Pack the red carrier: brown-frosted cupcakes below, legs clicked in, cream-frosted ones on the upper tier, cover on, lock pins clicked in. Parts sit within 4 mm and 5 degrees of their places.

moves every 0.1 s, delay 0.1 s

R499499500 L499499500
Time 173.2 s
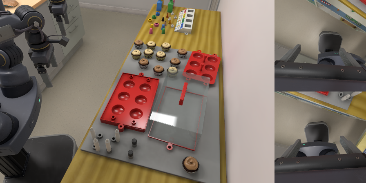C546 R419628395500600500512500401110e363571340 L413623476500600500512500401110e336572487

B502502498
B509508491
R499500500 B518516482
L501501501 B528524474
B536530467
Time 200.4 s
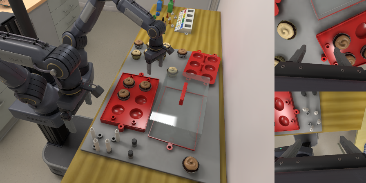C546 R455634350500600500474500403110e380572372 L528671458504600496430500429079e464585500

L535503545497488496500
L537504547497488496500
L536504546497488496500
L535504545498488495500
L535503546498488495500
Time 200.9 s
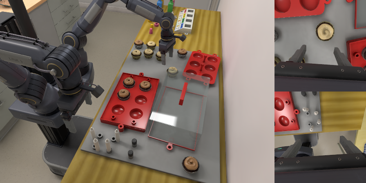C546 R456634350500600500474500403110e380572372 L548674482512599492447499415079e469590508

L535503546498489495500
L536503547498489495500
L535504545499489496500
L531503540499491496500
L526502534499493497500
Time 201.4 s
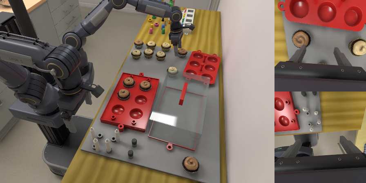C546 R456634350500600500474500403110e380572372 L567676507521597492466500406079e478602514

L518501525499495498500
L510501515500497498500
L504500507
hold
hold
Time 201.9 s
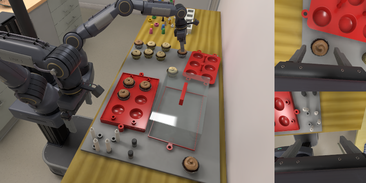C546 R456634350500600500474500403110e380572372 L576677519525597493474500404079e484611517

hold
L499505499
L499512499
L499521499
L499524500
L499520500
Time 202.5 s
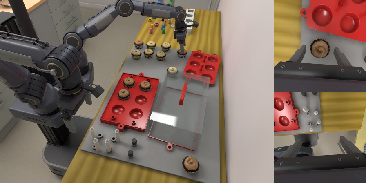C546 R456634350500600500474500403110e380572372 L576682518525597493474500404079e484612517

L499511500
L499504499
hold
hold
L499499500500500500480
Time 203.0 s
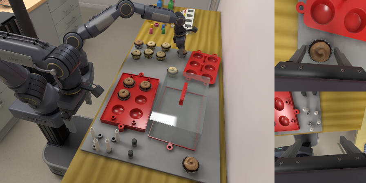C546 R456634350500600500474500403110e380572372 L576688518525597493474500404079e485614517

hold
hold
hold
L499499500500500500497
hold
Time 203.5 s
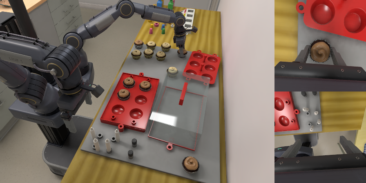C546 R456634350500600500474500403110e380572372 L576688518525597493474500404056e485614517

L499498500
L498492500
L498483499
L494471492
L488462484500500500503
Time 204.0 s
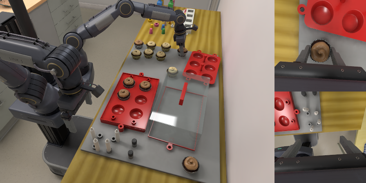C546 R456634350500600500474500403110e380572372 L576684518525597493474500404056e485613517

L479463471
L473471462
L469480455
L467487453500500500497e477472490
L466492452
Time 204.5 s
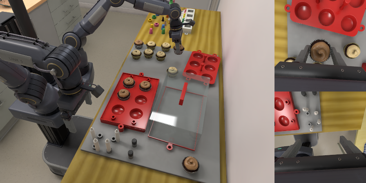C546 R455634350500600500474500403110e380572372 L564669500525597493474500404060e474596512

L467495452
L466498451500500500496
L467499452
L467499453
L466499452
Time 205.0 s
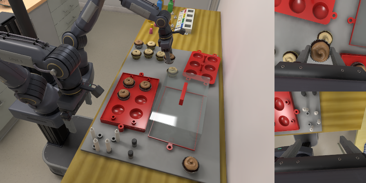C546 R456634350500600500474500403110e380572372 L547668474526596494474501403056e463585505

L466499452
L466499452
L467499451499500501503
L467500451
L467502453
